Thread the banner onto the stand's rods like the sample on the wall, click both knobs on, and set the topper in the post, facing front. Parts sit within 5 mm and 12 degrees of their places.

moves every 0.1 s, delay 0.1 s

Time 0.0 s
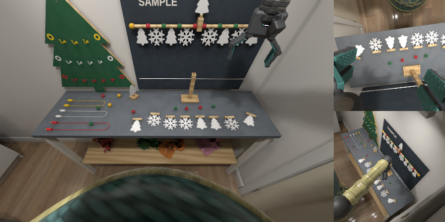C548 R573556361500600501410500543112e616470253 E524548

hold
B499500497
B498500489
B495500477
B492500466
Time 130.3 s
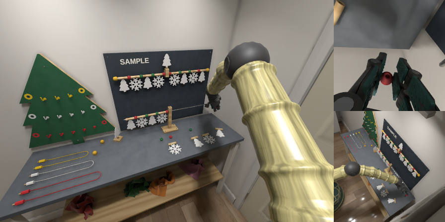C530 R601623479541580545469466589022e559519351 E494530

R492490523
R487491519
R482493510501500499500
R477496500e487498499
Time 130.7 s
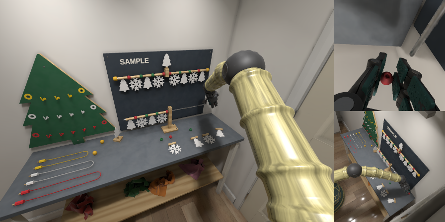C530 R596620488541580544469466589022e557523354 E494530

R475498493e486492496
R481499493e487492496
R487499495e490495498
R494500498
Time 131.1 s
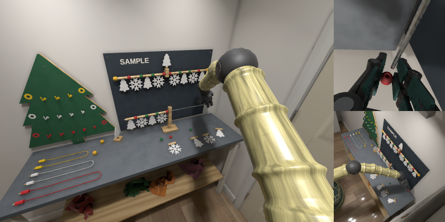C530 R588619486541579545469466589022e552521353 E494530

R498499499
hold
hold
hold
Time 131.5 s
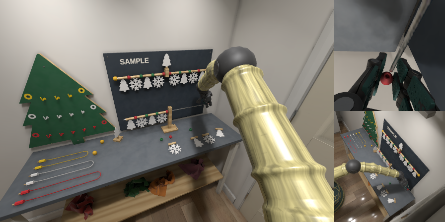C530 R587619486541579545469466589022e551520353 E494530

R499500500
R498500500
R496500499
R496500499500500501500
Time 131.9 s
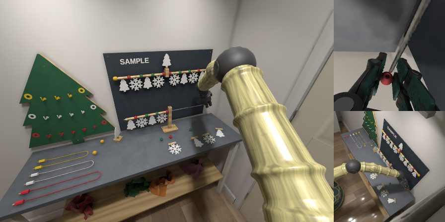C530 R586619486541579545469466589022e551520352 E494530

R496499499
R496499499
R495500498
R494500498
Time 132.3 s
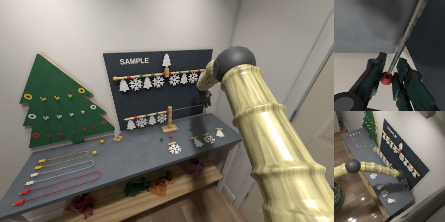C530 R584619485541580545469466589022e550520352 E494530

R494499498
R495499498
R495500498
R494500498
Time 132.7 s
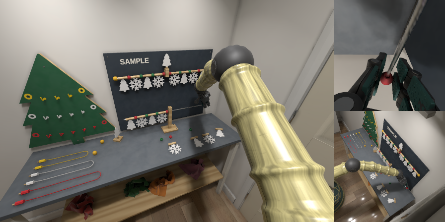C530 R582619484541580545469466589022e548519352 E494530

R494500497
R494499497
R496499498
hold
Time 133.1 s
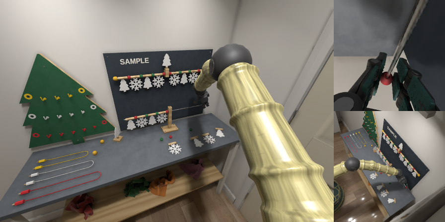C530 R579619484541580545469465589022e547518351 E494530

hold
R500500500
R496500498
R490500496
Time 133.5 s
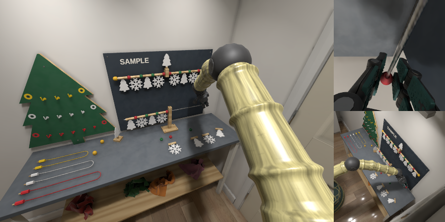C530 R579619483541580545469466589022e546518351 E494530

R486499495
R485498495
R488499496500500500518
hold
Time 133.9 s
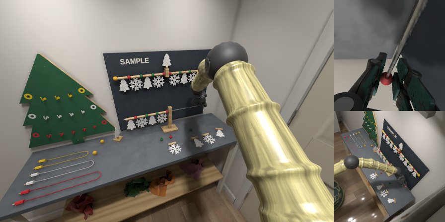C530 R574619482541580545469466589022e542517350 E494530

R499499499
hold
hold
hold
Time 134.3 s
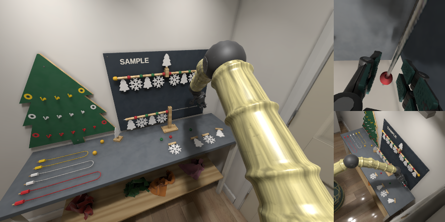C530 R573619481540580545469465589040e541516350 E494530

hold
hold
R500495498
R501491496
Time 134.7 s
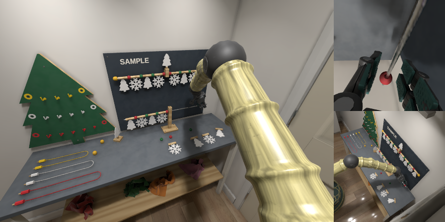C530 R573619481540580545469466589040e541516349 E494530

R502486491498500501500
R504485485496500502487
R507489475493500503500
R507497466489499505500e531479488
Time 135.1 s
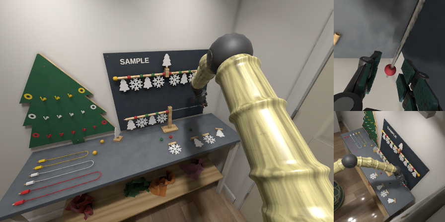C530 R574613476539582542470468590036e546508345 E494530

R507510458483499507500e541485491
R506521455480499509500e543494496
R502532455479498510500e541505502
R499538457478498510500e537514506
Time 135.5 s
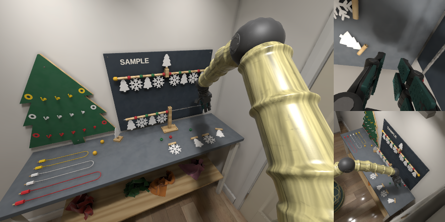C530 R577619458528594521471488595027e563505342 E494530

R497541460478499509500e532521510
R496542464479499509500
R496542472482499508500
R496539480486499507500
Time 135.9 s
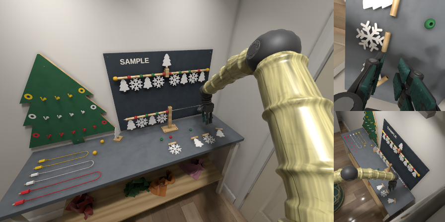C530 R575637441514599492468512594027e574515347 E494530

R496533489490499505500
R497525497494500502500
R498517501497500501500
R498510501
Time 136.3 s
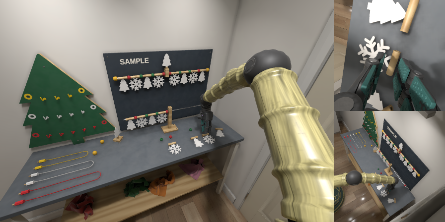C530 R574650437509597479467523592027e576525352 E494530

hold
R500501500
hold
hold
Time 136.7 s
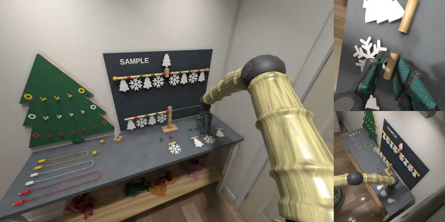C530 R574652438508597479466523591027e576526353 E494530

hold
hold
R500501500
R501502500500501500500
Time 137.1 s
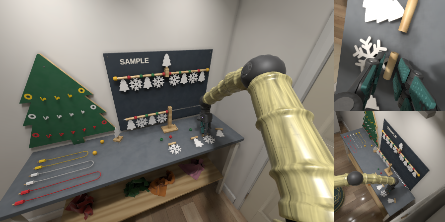C530 R574652438508597479466523591027e576526353 E494530

R502503500
R501503500
R500503500
R500504500e505504501
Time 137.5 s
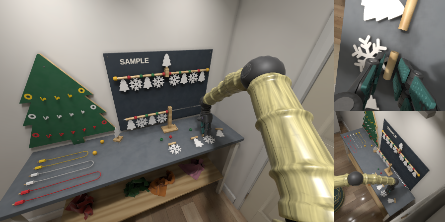C530 R574654438508597479467523592027e576527353 E494530

R500504500e505504501
R500504499e501503501
R499504499e499503502
R499504499e499502501
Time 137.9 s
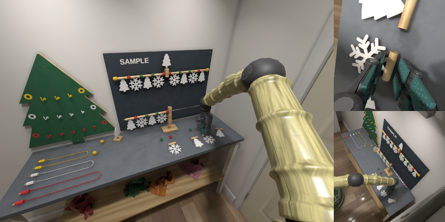C530 R574655438508597479467523592027e577529354 E494530

R500504500
R500500500
hold
hold
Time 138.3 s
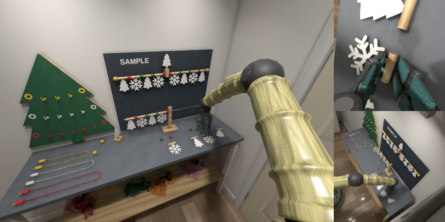C530 R574656438508597479467523592027e577529354 E494530

hold
hold
hold
R500500499500500500482
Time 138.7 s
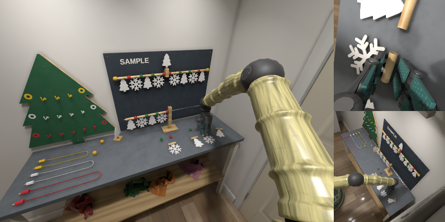C530 R574656438508597479467523592027e577529354 E494530

hold
hold
hold
R499500500
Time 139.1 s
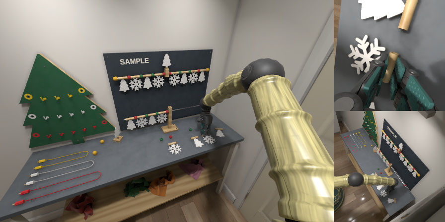C530 R574656438508597479467523592015e577529354 E494530

R499497500
R499493500
R500485500
R500478500
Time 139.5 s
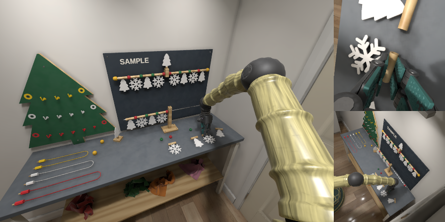C530 R574654438508597479467523592015e577526353 E494530

R500475500
R499477500
R499485500
hold
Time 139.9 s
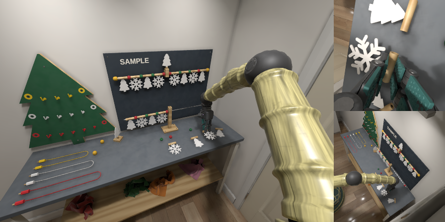C530 R574644438508597479467522592015e577521350 E494530

hold
R500500500
hold
hold
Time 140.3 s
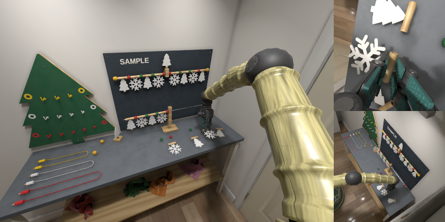C530 R574644438508597479467523592015e577521350 E494530

R500499500
hold
hold
hold
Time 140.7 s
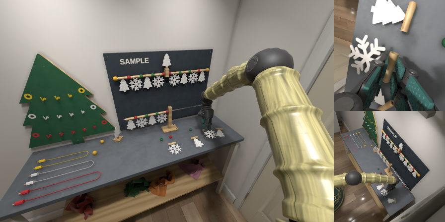C530 R574643438508597479467523592015e577521350 E494530

R502496505503500501500
R506492511506500503500
R513486519512500505500e523492491
R518480528517500506500e531489486
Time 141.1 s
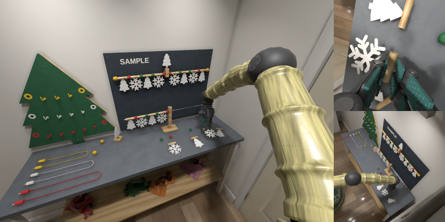C530 R576641441505599485467516593015e582519348 E494530

R523474536522501508500
R525471541525501510500
R526469543527500510500
R527470543527500510500
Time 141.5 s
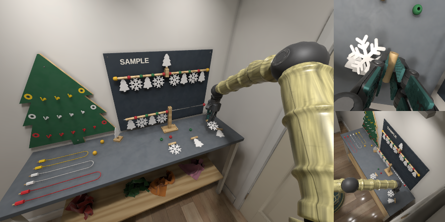C530 R587630458493598518467480592015e598516341 E494530

R524471542525500509500
R520475540522501508500
R512481535517501506500
R504487530512500504500
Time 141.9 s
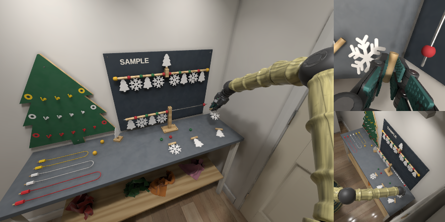C530 R597619475483585550472447580015e612522337 E494530

R497493524506500502500e503517507
R494498517502500501500
R494499511
R496499507
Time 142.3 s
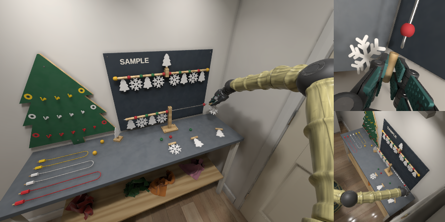C530 R596616485480580556474440576015e612528340 E494530

R498499503
hold
hold
hold
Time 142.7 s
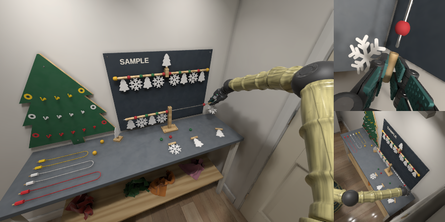C530 R596616486480580557474440576015e611529341 E494530

hold
hold
R499499499
R497499499
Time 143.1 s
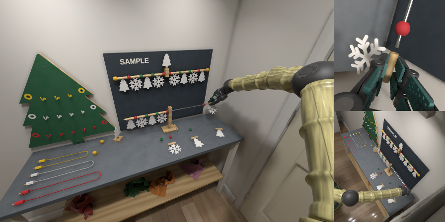C530 R596616486480580556474440576015e611528341 E494530

R495499498
R494499498
R494499498
R494499498
